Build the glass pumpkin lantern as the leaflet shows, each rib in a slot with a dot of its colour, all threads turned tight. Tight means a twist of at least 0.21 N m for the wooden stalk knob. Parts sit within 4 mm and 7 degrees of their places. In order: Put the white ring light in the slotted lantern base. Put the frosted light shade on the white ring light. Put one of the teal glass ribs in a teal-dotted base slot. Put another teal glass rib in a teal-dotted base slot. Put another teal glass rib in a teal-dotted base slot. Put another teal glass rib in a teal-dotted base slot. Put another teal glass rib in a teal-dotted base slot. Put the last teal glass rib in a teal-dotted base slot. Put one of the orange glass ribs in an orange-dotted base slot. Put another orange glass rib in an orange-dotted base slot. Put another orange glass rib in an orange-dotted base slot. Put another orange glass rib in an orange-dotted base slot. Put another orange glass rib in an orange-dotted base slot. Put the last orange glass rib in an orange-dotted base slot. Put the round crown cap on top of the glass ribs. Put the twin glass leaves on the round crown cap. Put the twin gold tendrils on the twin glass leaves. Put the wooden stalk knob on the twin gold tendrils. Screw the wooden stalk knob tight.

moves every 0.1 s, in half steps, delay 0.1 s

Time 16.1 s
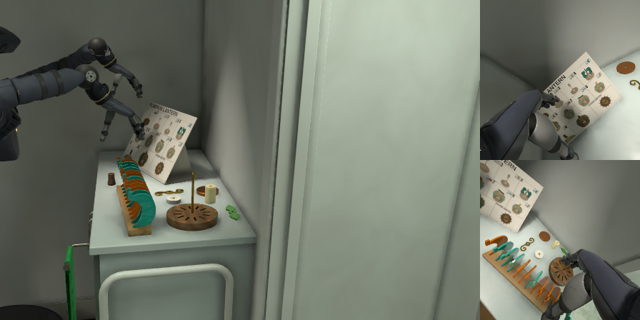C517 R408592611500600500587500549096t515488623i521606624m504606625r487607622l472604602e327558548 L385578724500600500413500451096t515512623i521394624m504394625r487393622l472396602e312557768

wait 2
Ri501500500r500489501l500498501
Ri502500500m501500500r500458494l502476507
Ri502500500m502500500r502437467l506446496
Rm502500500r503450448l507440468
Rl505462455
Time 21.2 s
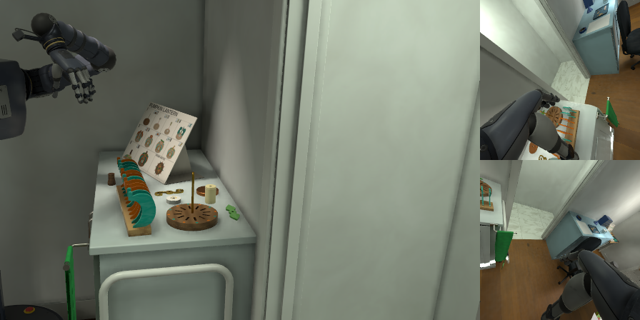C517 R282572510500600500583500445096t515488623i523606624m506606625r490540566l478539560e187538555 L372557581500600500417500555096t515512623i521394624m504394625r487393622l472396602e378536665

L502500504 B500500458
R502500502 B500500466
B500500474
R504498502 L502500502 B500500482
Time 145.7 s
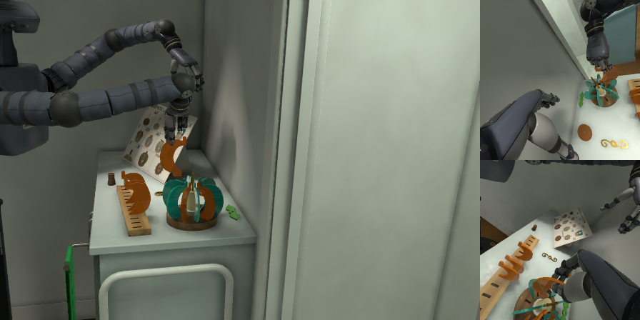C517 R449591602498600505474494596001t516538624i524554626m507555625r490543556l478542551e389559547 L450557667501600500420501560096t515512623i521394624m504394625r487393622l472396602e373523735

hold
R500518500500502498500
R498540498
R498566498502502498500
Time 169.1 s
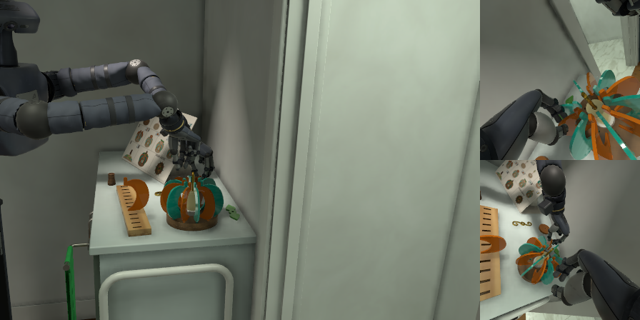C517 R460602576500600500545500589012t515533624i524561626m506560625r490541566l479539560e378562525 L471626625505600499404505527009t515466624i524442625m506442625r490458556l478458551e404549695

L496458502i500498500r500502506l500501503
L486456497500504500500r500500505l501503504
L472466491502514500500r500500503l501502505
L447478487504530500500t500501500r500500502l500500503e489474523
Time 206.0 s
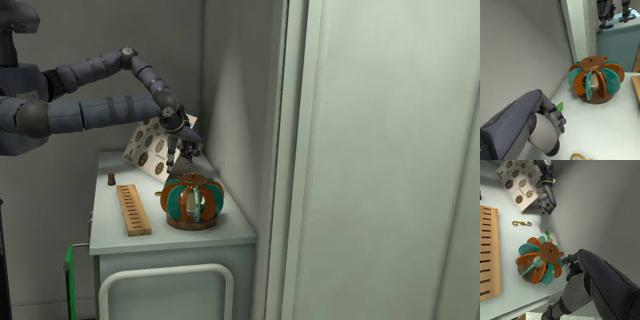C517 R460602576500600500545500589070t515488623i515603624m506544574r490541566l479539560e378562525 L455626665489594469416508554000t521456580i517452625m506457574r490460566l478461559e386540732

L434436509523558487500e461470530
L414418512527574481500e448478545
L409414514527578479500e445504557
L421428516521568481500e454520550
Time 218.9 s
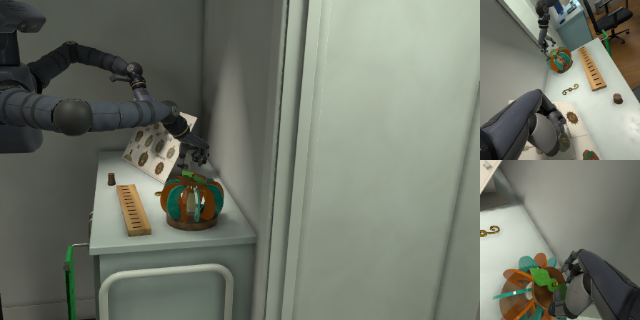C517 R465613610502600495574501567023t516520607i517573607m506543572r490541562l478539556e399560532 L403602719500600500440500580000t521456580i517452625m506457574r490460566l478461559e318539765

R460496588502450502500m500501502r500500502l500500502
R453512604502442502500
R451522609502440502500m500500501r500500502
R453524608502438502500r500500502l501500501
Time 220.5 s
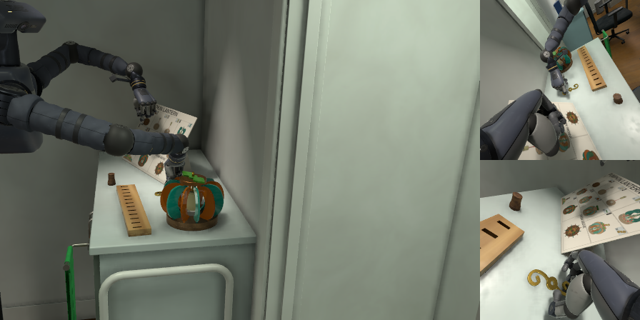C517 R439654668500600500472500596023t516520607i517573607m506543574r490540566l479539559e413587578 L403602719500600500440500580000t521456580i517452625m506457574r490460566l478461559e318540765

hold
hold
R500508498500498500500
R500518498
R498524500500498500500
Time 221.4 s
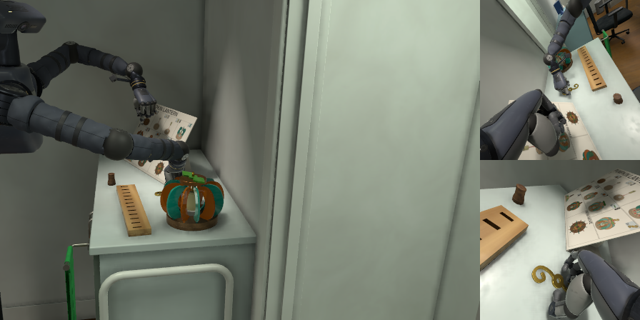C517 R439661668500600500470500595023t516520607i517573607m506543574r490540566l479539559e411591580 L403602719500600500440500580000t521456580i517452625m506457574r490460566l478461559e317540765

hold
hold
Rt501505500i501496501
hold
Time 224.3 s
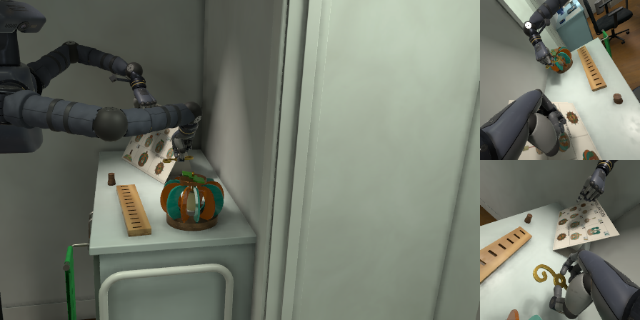C517 R452617638501600501462499592012t518527607i517565608m506545563r490542556l478541551e412570558 L403602719500600500440500580000t521456580i517452625m506457574r490460566l478461559e318540765

R544440408498492502500
R544444408498492500500e497472482
R542460412498492500500e498476492
R538484418498494500500e498486496
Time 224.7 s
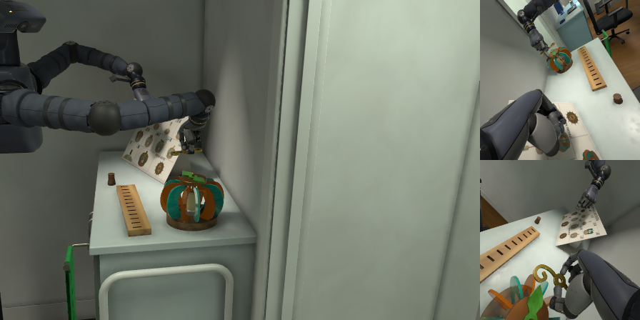C517 R462605618500600500456500590012t518527607i517565608m506545563r490542556l478541551e411565554 L403602719500600500440500580000t521456580i517452625m506457574r490460566l478461559e318539765

R529520437500494500500
R520550457
R511556477498498500500
R506546494
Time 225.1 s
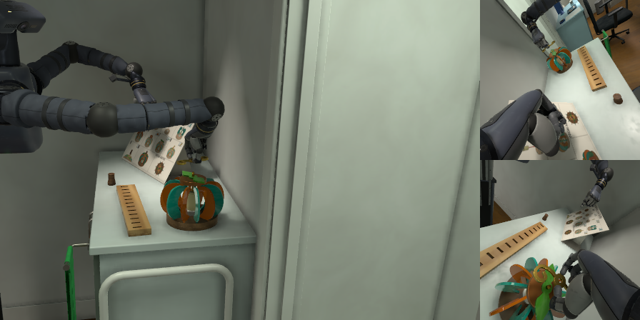C517 R466613607500600500453500588012t518527607i517565608m506545563r490542556l478541551e411568554 L403602719500600500440500580000t521456580i517452625m506457574r490460566l478461559e318540765

R500526500
hold
hold
hold
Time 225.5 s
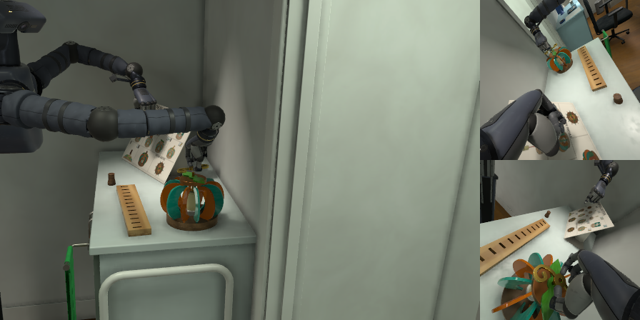C517 R466616607500600500453500588012t518527607i517565608m506545563r490542556l478541551e411569554 L403602719500600500440500580000t521456580i517452625m506457574r490460566l478461559e318540765

R502506500498496500500
R502514502496494502500
R500518502496496502500
R500518500
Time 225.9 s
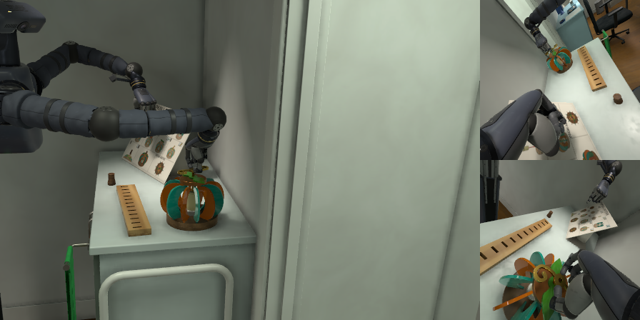C517 R467619607499600498451501587012t518527607i517565608m506545563r490542556l478541551e412570557 L403602719500600500440500580000t521456580i517452625m506457574r490460566l478461559e318540765

R500518500
R500516500
R500512500
R500504500
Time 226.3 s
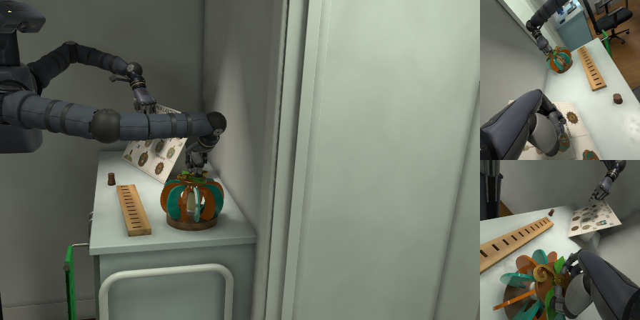C517 R467622607499600498451502587012t518527607i517565608m506545563r490542556l478541551e412572557 L403602719500600500440500580000t521456580i517452625m506457574r490460566l478461559e318540765

hold
hold
Rt499503499i501496498
Rt500501500i500499500
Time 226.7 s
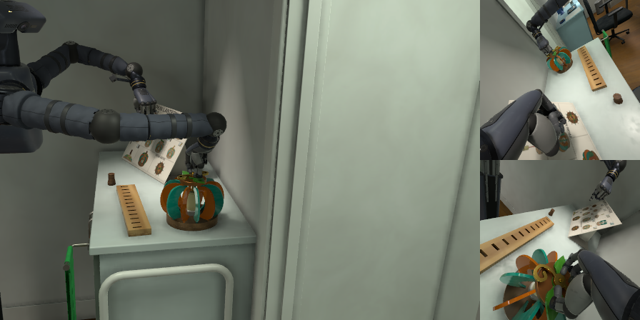C517 R467622607499600498451502587012t518527607i517565608m506545563r490542556l478541551e412572557 L403602719500600500440500580000t521456580i517452625m506457574r490460566l478461559e318540765

Rt500498500i500501500
R500498500t500497500i500503500
R500496500t500495501i500504500
R500490500t499493500i499508500m500499503r500499502l500499501
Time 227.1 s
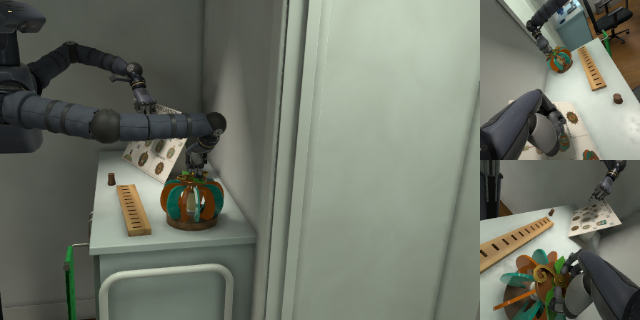C517 R467622607499600498451502587017t518524607i517568608m506545563r490542556l478541551e412572557 L403602719500600500440500580000t521456580i517452625m506457574r490460566l478461559e318540765

R500472500m500499506r500497503l500499504
R500456500t499497499i499504499m500500506r500499506l500499503e500474498
R498454502m500500506r500499504l501498503
R498460502m500500506r500500503l501499504
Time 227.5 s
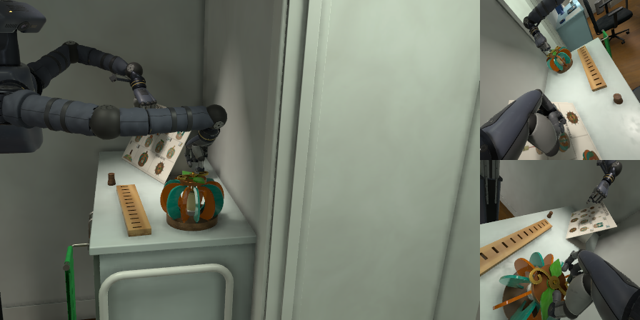C517 R467614607500600498451502587025t517519607i516574607m506544569r490540562l478540555e412567557 L403602719500600500440500580000t521456580i517452625m506457574r490460566l478461559e318539765

R500476500r500500502l501499504
Rr500500502l500500503
Rr500500502
Rr500500502l500500501
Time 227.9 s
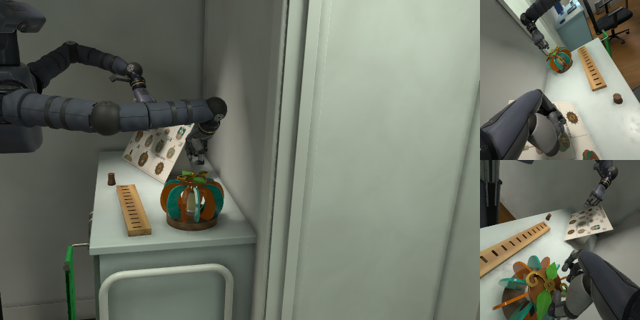C517 R467611608499600498451502587025t517519606i516574607m506544574r490540564l479539559e412566557 L403602719500600500440500580000t521456580i517452625m506457574r490460566l478461559e318540765

hold
Rt500499504i500503506m500500505
Rt502491513i501513515m499505523
Rt501481517i503524516m498528544
Rt498473512i507522510m499552543
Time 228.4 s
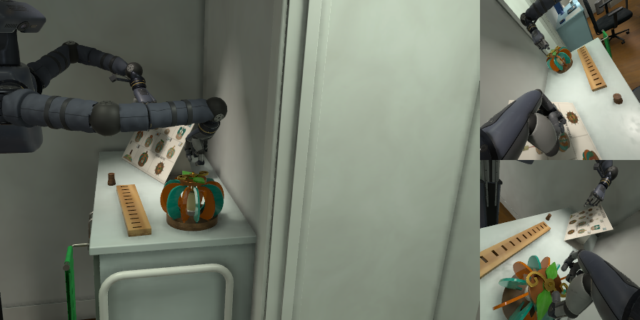C517 R467611608499600498451502587036t518513616i516584620m506545590r490540565l479539560e412566557 L403602719500600500440500580000t521456580i517452625m506457574r490460566l478461559e318540765

Rt498479504i506515502m499554525
Rt498489500i504507499m502533506r500500501
Rt499496499m502516500
hold
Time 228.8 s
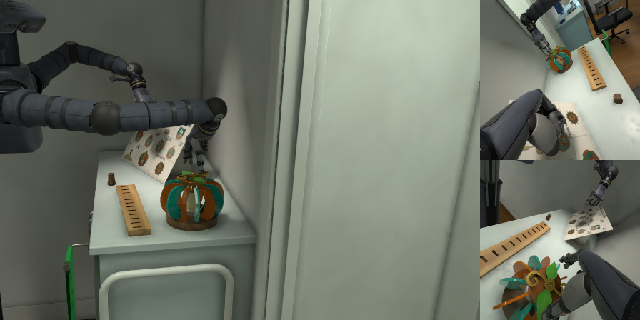C517 R467611607499600498451502587096t516489623i523605624m505601625r490540566l479539560e412566557 L403602719500600500440500580000t521456580i517452625m506457574r490460566l478461559e318540765

hold
hold
hold
R490484508500502500500t500504501i500493501m500496500
R477472521500504500500t500511501i500485501m500488500
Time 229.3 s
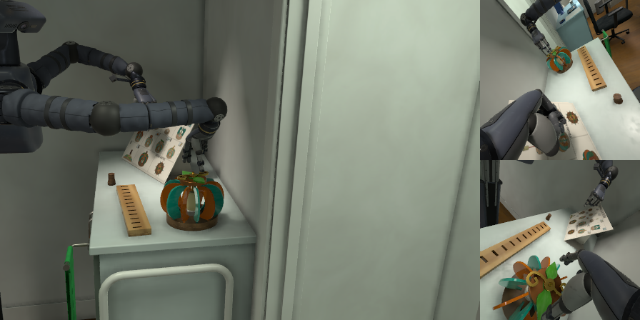C517 R467611608499600498451502587096t515488623i523606624m506606625r490540566l479539560e412566556 L403602719500600500440500580000t521456580i517452625m506457574r490460566l478461559e318540765

R452480542500508500500t500514501i500486501m500488500
R427496562500512500500t500513500i500488500m500488500e484500455
R413512572502514500500t500512500i500488500m500488500e484502459
R410522576502514500500t500513500i500489500m500488500
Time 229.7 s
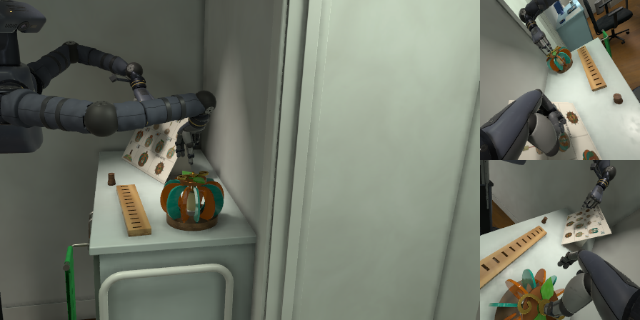C517 R454608619500600497457502590070t515504624i523588626m506591625r490540566l479539560e409565548 L403602719500600500440500580000t521456580i517452625m506457574r490460566l478461559e318540765

R410528578502514500500t500506500i501496500m500489500
R410530580502514500500t500504500i500496500m500495500
R410530580502514502500t500503500i500498500m500496500e502508506
R410528578502514502500i500497500e507498514
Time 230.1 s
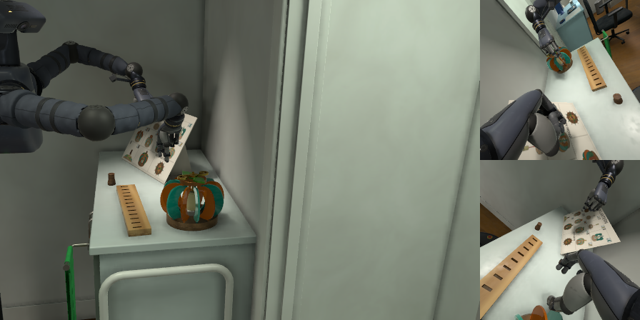C517 R434614636500600498467502594051t515513624i524579626m506580626r490540566l479539560e408568547 L403602719500600500440500580000t521456580i517452625m506457574r490460566l478461559e318539765

R410528578502514500500t501518498i499491499m500490498r500500498l500501498
R410528578502514498500t500504499i500497499m500497499r499500500l501500500
R410528578502514500500t500497500i500502500m500502500
R410528578502514500500r500500501l500500501
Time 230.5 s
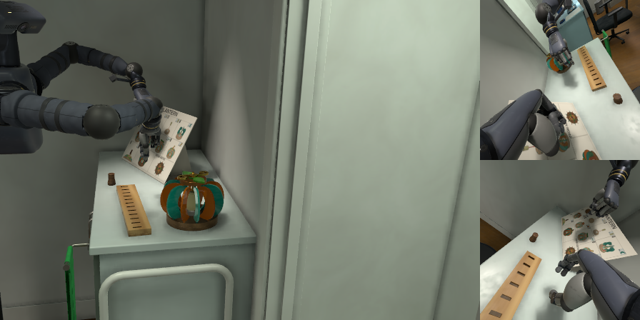C517 R414620654500600498477502597036t516523624i523573625m506573624r490540566l479539559e411568555 L403602719500600500440500580000t521456580i517452625m506457574r490460566l478461559e317540765

R410528578502514500500
R410530578502514500500
R410532578502514500500
R412534574502514500500e507522598
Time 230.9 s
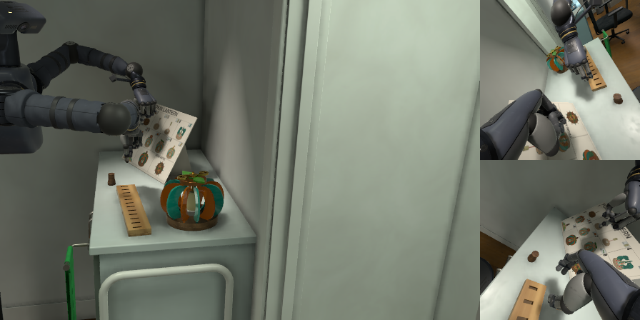C517 R394627671500600499487501599046t515516624i523577625m506578625r490540566l479539560e415570573 L403602719500600500440500580000t521456580i517452625m506457574r490460566l478461559e317540765

R425540564502514500500e500528588
R442544551502510500500
R467544528
R490538506
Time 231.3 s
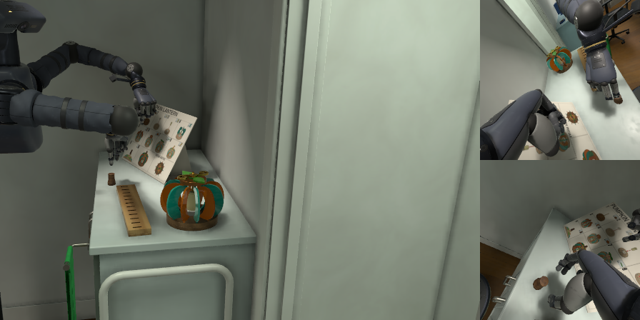C517 R379636684500600500496500600047t515516624i523577625m506578625r490540566l479539560e415577588 L403602719500600500440500580000t521456580i517452625m506457574r490460566l478461559e318540765

R500522498
hold
R500500500500502500500
R500500500
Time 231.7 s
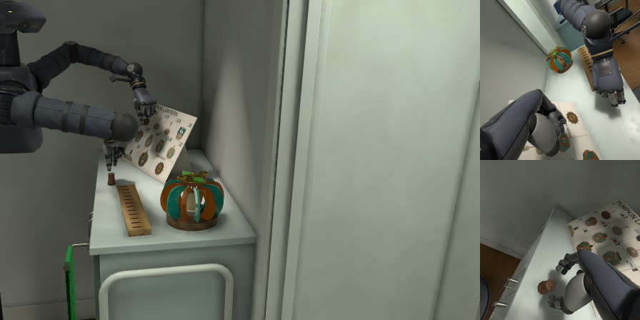C517 R379640684500600500496500600047t515516624i523577625m506578625r490540566l479539560e414579588 L403602719500600500440500580000t521456580i517452625m506457574r490460566l478461559e318540765

hold
R500502500t500501500
R500512498t500509499i500496499m500497499r500500499l500500499
R500524498t500502500i500498500m500498500r499500500l501500500
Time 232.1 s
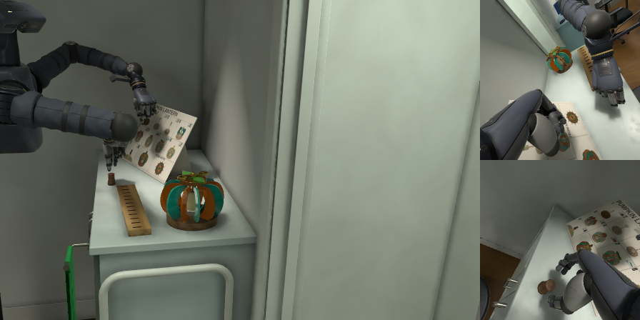C517 R379641685500600500497500600046t515516624i523577625m506578625r490540566l479539560e414580588 L403602719500600500440500580000t521456580i517452625m506457574r490460566l478461559e318540765

R500532500t500511498i500495499m500495499r500500499l500500499
R500534502500498500500t500497501i500500501m500500501r500500501l500500501
R500532500
R500528500
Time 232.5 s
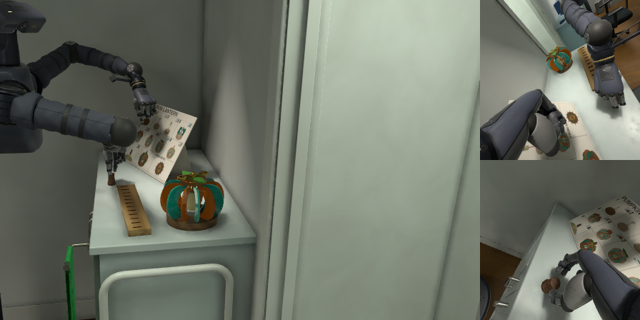C517 R379648685500600500496500600037t515522624i523574625m506574625r490540566l478539559e413585588 L403602719500600500440500580000t521456580i517452625m506457574r490460566l478461559e318540765

R500516500t500498500
hold
hold
hold
Rt500509500i500490500m500491500
